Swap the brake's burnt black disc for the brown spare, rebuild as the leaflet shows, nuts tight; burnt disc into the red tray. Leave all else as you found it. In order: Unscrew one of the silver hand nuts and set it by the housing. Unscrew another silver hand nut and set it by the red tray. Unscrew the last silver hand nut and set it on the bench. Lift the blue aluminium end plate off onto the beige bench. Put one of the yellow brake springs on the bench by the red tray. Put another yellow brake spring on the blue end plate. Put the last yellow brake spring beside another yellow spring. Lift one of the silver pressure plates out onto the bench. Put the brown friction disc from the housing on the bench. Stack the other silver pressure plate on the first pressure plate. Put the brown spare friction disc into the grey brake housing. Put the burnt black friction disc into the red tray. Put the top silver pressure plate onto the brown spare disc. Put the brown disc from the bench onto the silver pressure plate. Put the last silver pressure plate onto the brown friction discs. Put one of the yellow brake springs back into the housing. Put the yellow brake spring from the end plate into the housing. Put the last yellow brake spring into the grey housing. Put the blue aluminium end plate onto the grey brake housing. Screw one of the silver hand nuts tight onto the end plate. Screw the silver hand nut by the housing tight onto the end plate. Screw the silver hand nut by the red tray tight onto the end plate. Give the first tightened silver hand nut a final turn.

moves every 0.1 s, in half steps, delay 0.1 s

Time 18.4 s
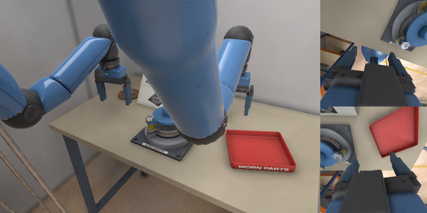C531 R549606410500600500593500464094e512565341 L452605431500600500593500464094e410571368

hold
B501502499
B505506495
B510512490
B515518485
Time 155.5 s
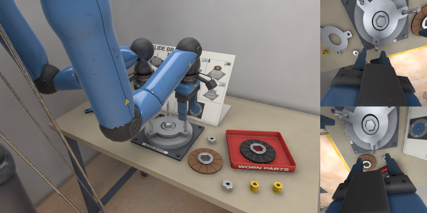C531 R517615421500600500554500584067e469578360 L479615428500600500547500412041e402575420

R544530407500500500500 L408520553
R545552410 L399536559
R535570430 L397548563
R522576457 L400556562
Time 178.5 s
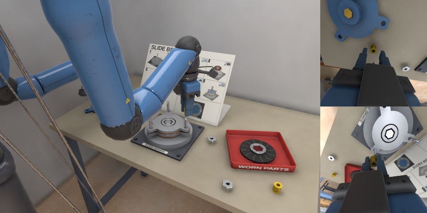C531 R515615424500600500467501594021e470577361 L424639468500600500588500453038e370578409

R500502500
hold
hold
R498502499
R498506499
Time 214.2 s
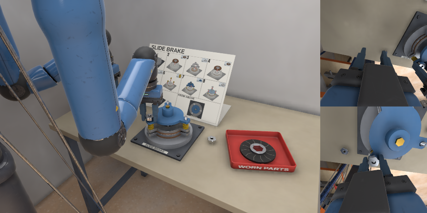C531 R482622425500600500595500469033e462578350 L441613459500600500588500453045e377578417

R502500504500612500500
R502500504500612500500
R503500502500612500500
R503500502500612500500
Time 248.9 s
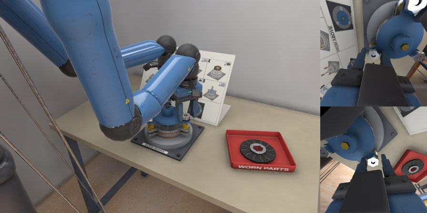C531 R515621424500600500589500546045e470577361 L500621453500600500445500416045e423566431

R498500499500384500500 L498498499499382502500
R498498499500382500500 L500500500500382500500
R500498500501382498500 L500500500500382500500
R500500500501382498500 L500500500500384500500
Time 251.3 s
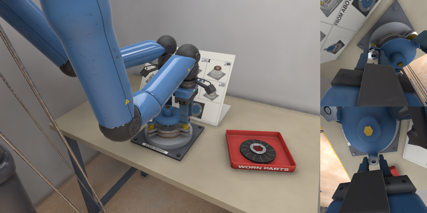C531 R515621424500600500557500582033e469577360 L500621453500600500492500400033e423566431

R501498503500608500500 L498500499500610500500
R501498506500608500500 L498500499500610500500
R501498506500608500500 L498500499500610500500
R502498504500608500500 L500500500500610500500
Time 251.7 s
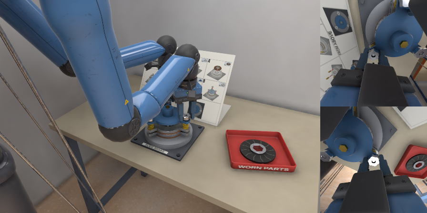C531 R515621424500600500597500525033e469577360 L500621453500600500429500430033e423566431

R504498505500608500500 L500500500500610500500
R504498505500608500500 L500500500500610500500
R504498505501608498500 L500500500500608500500
R504500505501608498500 L500500500500608500500
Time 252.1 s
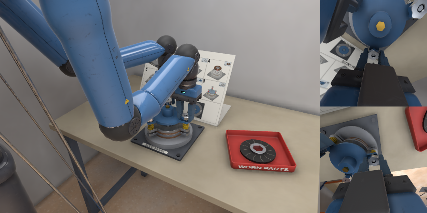C531 R515621424499600499578500438033e470577361 L500622453500600500401500516033e423566431

R505500503501608498500 L500500500500608500500
R505498503501602498512 L500500500500600500512
R505498503501564498500 L500500500500562500500
L500500500500522500500
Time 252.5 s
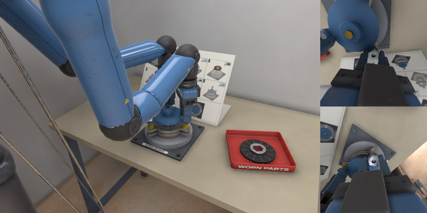C531 R515621424499600500509500400033e470577361 L499622453500600500443500582033e423566431

hold
R506500502501500498500
hold
R498500499498492499500 L500498500500490500500
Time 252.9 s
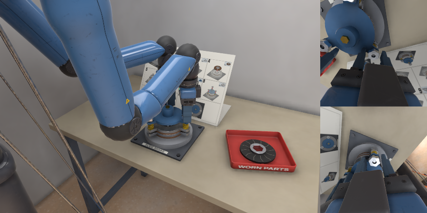C531 R516621424499600500499500400045e470577361 L500622453500600500451500587045e423566431

R497498498498450499500 L500498500500450500500
R498498499500406500500 L500498500500406500500
R500500500500386500500 L500500500500386500500
R500500500500382500500 L500500500500382500500
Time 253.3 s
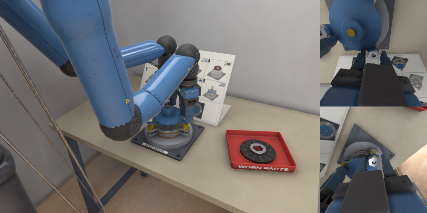C531 R515621424500600500536500407045e470577361 L500622453500600500423500563045e423566431

R500500500500382500500 L500500500500384500500
R500500500500382500500 L500498500500382500500
R500500500500382500500 L498498499500382500500
R498500499500382500500 L498500499500382500500
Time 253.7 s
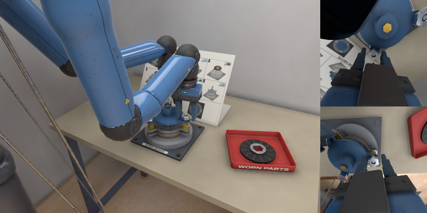C531 R515621424500600500595500470045e470577361 L500622453500600500402500479045e423566431

R498498499500384500500 L500500500500382500500
R500498500500384500500 L500500500500384500500
R502500501500382500500 L500498500500384500500
R500500500500382500500 L500500500500382500500
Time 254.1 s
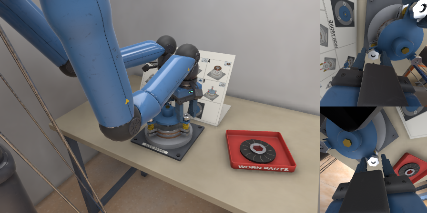C531 R515621424500600500583500556045e470577360 L499622453500600500455500411045e423566431

R500500500500382500500 L500500500500382500500
R498500499500388500460 L500498500500386500460
R500498500500410500460 L500498500500410500460
R500498500500436500460 L500500500500438500460
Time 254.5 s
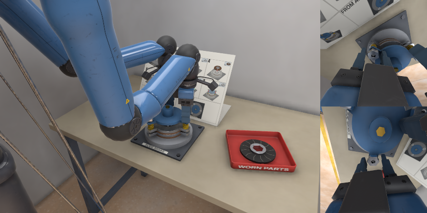C531 R515622424500600500510500600045e470577361 L500622453500600500541500409045e423566431

R500500500500466500500 L498500499500466500500
L500500500498488499460
R499500502501498498466
hold
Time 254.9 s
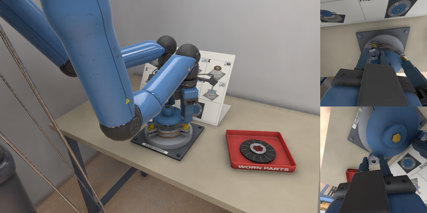C531 R515621424500600499480501598033e470577361 L500622453500600500566500425033e423566431

hold
R499500502502502501500
hold
hold
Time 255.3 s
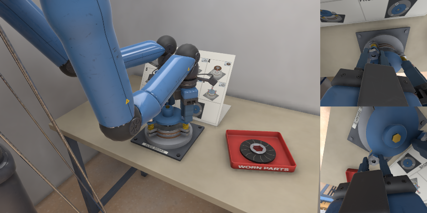C531 R516621424500600500480500598033e470577361 L500622453500600500566500425033e423566431

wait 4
R499500502502546501500 L500500500500548500500
R499500502502594501500 L500500500500594500500
R499500502502610501500 L500500500500608500500
R499500502502610501500 L500500500500608500500
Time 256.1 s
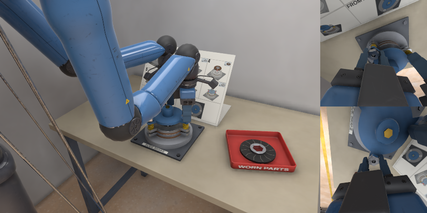C531 R516621424500600499514501599033e470577361 L500622453500600500536500407033e423566431

R498500503502610501500 L500500500500610500500
R500500504501610498500 L500500500500610500500
R500500504501612498500 L500500500500610500500
R501500506503612499500 L500500500500610500500
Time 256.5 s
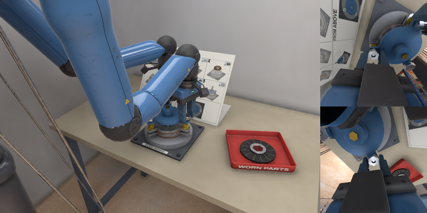C531 R515621424500600499582500557033e469577360 L500622453500600500455500411033e423566431

R501500506503612499500 L500500500500610500500
R501500506501612498500 L500500500500610500500
R503500507501612498500 L500500500500610500500
R504500505501610498500 L500500500500608500500
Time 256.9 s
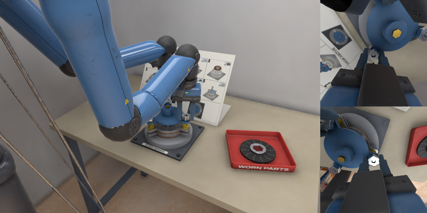C531 R515622424499600499597500476033e469577360 L500622453500600500404500474033e423566431

R504500505501612498500 L500500500500610500500
R506500506501612498500 L500500500500610500500
R507500504501612498500 L500500500500610500500
R507500504499604497512 L500500500500602500512
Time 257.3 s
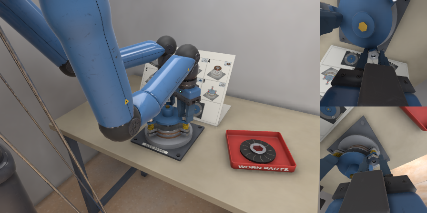C531 R514622424499600500548500412033e469577360 L500622453500600500416500554033e423566431

R507500504499564497500 L500500500500562500500
R508500503501524498500 L500500500500522500500
hold
hold
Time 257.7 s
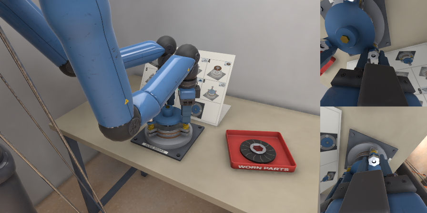C531 R515622424499600500500500400044e470577360 L500622453500600500451500587033e423566431

hold
R498498499498492499500 L500498500500492500500
R498498499498450499500 L500498500500450500500
R498500499500406500500 L500500500500406500500
